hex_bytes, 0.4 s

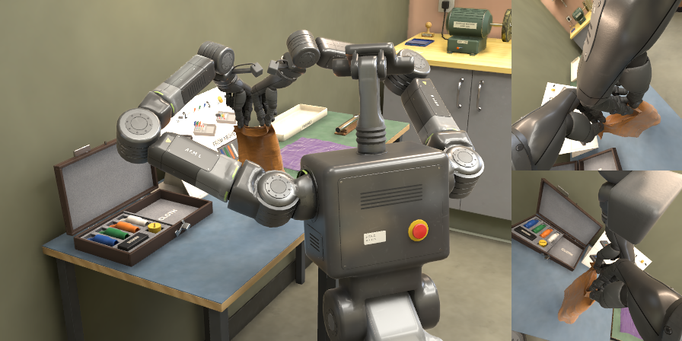R 14 566 1740, 1 100 0, -81 1 59, 0, tips 15 42 125, 22 53 126, 4 49 125, -13 47 122, -28 49 109. L -48 582 1782, 0 100 0, -42 0 -91, 0, tips 14 -38 124, 24 -47 124, 6 -47 124, -10 -43 56, -22 -42 51. Base. Camera 862, -1 37 93, 100 2 0

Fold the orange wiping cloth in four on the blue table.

800800800800800800FFF800800800800800800800800800800800800800800800800800800800800800FFF800800800800800800800800800800800800800800800800800800
